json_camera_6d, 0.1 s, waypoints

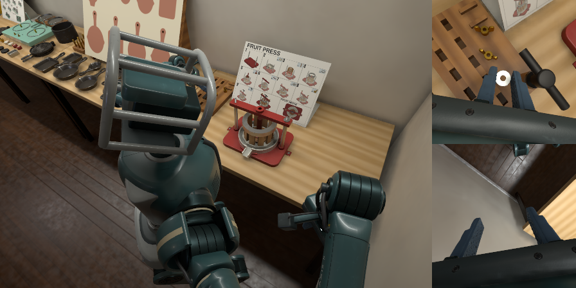R 212 203 512, 8 63 77, -29 -73 62, 69. L -49 -285 1269, 63 43 65, 13 76 -63, 23. Base. Camera 896, -8 -64 -77
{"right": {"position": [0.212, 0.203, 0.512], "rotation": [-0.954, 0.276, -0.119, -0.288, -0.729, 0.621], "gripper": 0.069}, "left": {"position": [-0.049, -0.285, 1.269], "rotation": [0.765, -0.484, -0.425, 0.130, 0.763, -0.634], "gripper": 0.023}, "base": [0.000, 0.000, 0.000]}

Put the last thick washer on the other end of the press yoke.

{"right": {"position": [0.212, 0.203, 0.512], "rotation": [-0.954, 0.276, -0.119, -0.288, -0.729, 0.621], "gripper": 0.069}, "left": {"position": [-0.053, -0.355, 1.183], "rotation": [0.771, -0.479, -0.420, 0.128, 0.762, -0.635], "gripper": 0.000}, "base": [0.000, 0.000, 0.000]}
